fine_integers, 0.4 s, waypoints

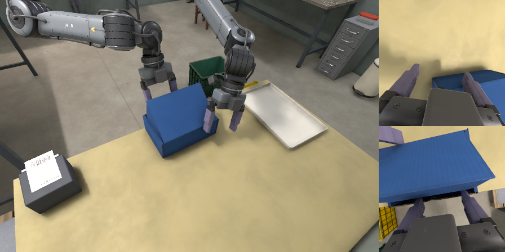R 517 -9 99, 38 1 -93, 2 -100 0, 80. L 682 116 65, 27 -33 -90, -19 -94 28, 94. Base. Camera 977 -201 555, -54 36 -76, 51 86 4
51668,-929,9899,-30782,-241,-6068,8010,68191,11637,6531,27850,-2165,4339,9357,0,0,0

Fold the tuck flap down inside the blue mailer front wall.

51541,-1029,8484,-31197,-251,-3847,8011,68013,11493,6310,27884,-2257,4307,9374,1,15,-2
